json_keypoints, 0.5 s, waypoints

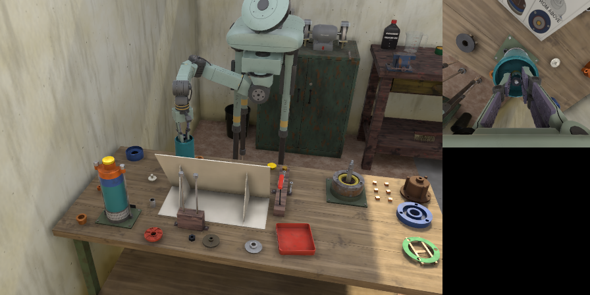R 632 -299 214, 0 0 -100, 62 -79 0, 20. Base. Camera 2136 208 1142, -83 -18 -53, -21 98 0
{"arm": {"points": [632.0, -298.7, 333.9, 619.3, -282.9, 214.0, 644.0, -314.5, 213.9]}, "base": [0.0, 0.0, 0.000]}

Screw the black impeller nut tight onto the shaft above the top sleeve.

{"arm": {"points": [631.7, -302.4, 331.8, 637.9, -289.4, 211.8, 625.2, -314.7, 211.8]}}
